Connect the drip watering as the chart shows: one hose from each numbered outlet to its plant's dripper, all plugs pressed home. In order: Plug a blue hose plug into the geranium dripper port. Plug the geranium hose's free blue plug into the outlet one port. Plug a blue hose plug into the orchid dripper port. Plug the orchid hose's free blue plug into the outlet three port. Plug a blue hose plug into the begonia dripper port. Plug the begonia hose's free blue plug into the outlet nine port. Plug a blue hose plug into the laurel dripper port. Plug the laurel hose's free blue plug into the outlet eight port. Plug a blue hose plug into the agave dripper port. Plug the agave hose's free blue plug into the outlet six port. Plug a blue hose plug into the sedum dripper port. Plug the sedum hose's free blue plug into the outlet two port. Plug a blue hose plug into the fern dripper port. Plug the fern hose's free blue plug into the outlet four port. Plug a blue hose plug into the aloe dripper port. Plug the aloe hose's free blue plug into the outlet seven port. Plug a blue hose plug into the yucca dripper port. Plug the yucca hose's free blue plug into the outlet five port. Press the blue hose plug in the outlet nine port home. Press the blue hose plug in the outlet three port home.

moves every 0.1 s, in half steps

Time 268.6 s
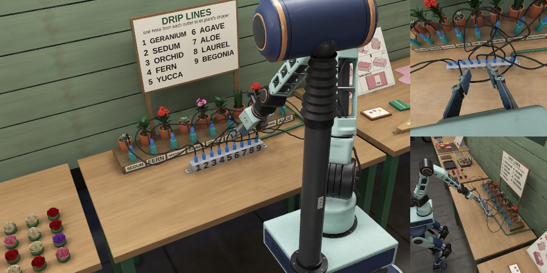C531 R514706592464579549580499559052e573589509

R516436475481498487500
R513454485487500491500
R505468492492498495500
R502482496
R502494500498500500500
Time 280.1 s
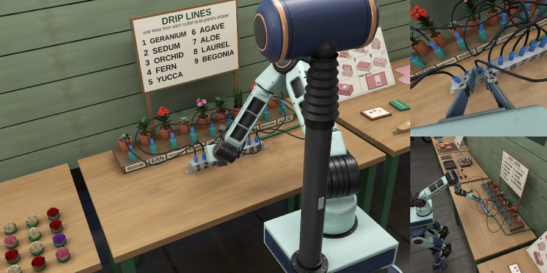C531 R486730598480556581597500524021e551620544

hold
hold
R500498498500500500478
hold
R498500500
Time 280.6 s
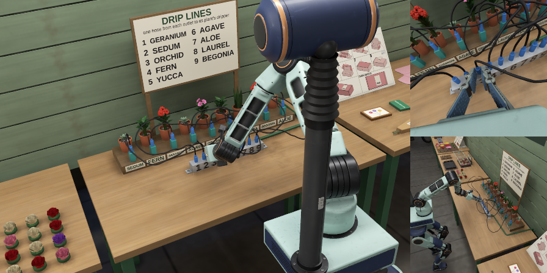C531 R486730598480556581597500524013e551620544

hold
hold
hold
hold
hold
R500506500
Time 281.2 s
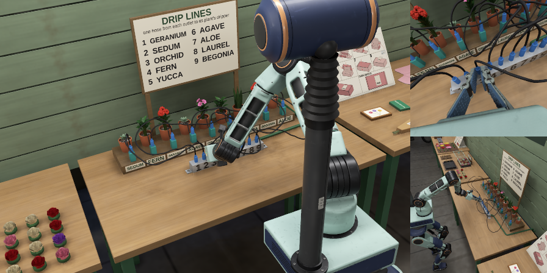C531 R486730598480556581597500524012e551620544

R500512498
R500516498498500500500
R500518498
R500516498494500500500
R500514498
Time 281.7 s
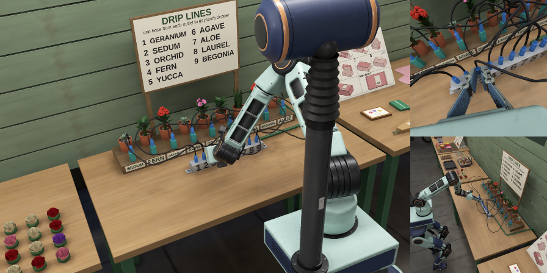C531 R486731598480555581597500523012e551621545

R500508500496498500500
R500502500498498500500
R498500500500500500500
Re504504504
hold
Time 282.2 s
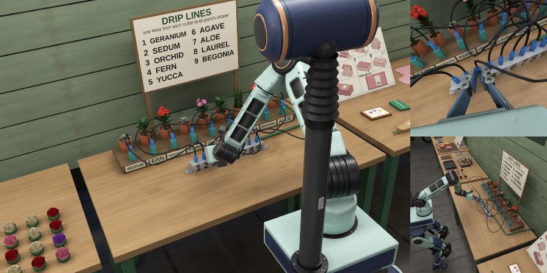C531 R486731598480555581597500523012e551621545

hold
R498500500500500500510
R500500500500500500509
hold
hold
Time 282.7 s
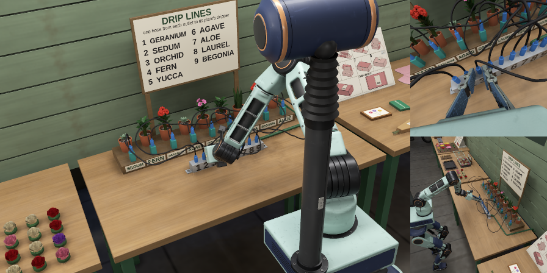C531 R486731598480555581597500524021e551621545

hold
hold
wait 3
R503492488
R506484474
R509474463
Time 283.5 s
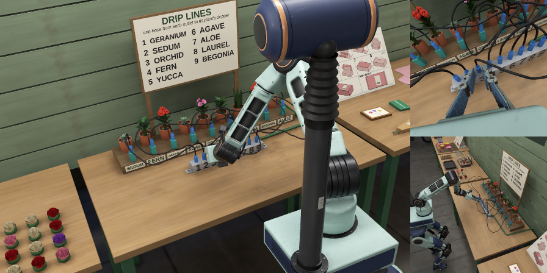C531 R487729595480555581597500524021e552619544

R511470457498500500500
R510462451494500500500
R508454446488500497529e518440451
R506448452482500495500
R503442462480500495500
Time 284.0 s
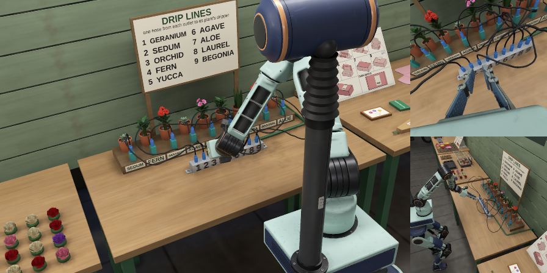C531 R489718582481562576597500524030e555604532

R498444472482500495500
R497448482484500497500
R495458488488500497500
R497468492
R498482498498500500500
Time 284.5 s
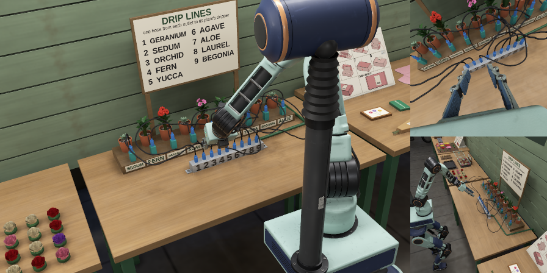C531 R489705577483571568597500524050e559591514

R500496500
hold
hold
hold
hold
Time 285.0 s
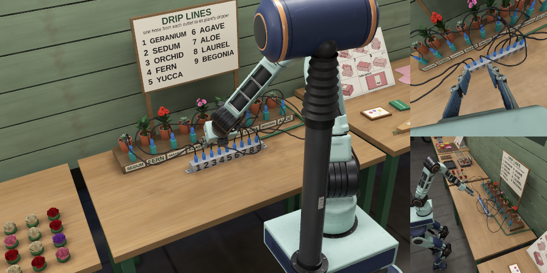C531 R489704577483571568597500524050e559591513

hold
hold
hold
hold
hold
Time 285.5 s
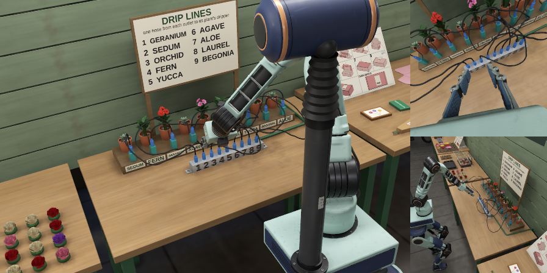C531 R489704577483571568597500524050e559591513

done
